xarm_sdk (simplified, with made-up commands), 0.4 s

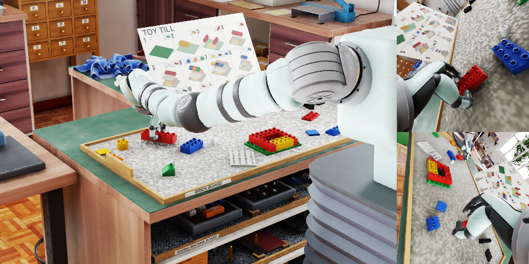R 441 -241 97, 1 0 -100, 71 70 1, 13, tips 14 21 90, 14 58 91, 6 37 62. L 646 219 24, 0 0 -100, -55 83 0, 16, tips 14 -19 91, 14 -58 92, 5 -36 57. Camera -785 1135 723, 75 -55 -37, -59 -81 1
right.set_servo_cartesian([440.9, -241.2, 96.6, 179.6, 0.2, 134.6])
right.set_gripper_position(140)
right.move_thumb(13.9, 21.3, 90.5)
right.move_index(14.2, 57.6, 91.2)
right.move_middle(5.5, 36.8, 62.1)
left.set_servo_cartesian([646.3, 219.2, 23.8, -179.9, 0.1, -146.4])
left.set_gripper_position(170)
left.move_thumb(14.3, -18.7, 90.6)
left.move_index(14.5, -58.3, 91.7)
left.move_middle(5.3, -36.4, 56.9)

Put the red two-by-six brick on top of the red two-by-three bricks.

right.set_servo_cartesian([441.4, -242.1, 96.5, 179.8, 0.1, 134.7])
right.set_gripper_position(139)
right.move_thumb(13.9, 21.2, 90.6)
right.move_index(13.6, 57.7, 91.2)
right.move_middle(5.5, 36.6, 61.5)
left.set_servo_cartesian([628.4, 191.6, 49.6, -180.2, -0.2, -140.2])
left.set_gripper_position(12)
left.move_thumb(14.7, -24.4, 88.5)
left.move_index(15.5, -50.9, 89.3)
left.move_middle(5.3, -36.4, 54.3)
